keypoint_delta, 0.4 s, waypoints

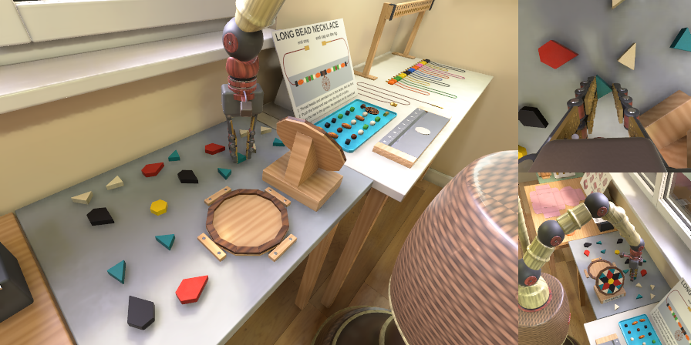R -26 411 576, 0 100 0, 98 0 19, 25. Camera 1202, 3 64 77, 100 -5 0

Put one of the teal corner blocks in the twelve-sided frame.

R504470474504501501495501499
